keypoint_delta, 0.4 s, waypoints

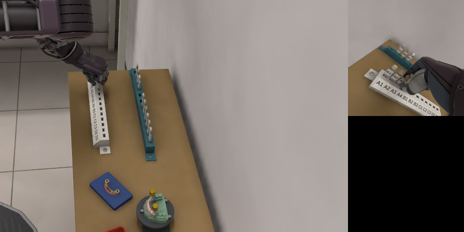R -115 851 974, 13 99 1, 99 -13 9, 4, tips 12 27 104, 13 51 105, 6 37 56, -8 34 50, -18 33 45. Base. Camera 908, 8 70 71, 99 -12 0

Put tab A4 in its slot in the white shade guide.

R520454507496501499505500501t500499500i500500500m499500504r500500503l501500505 B500500500
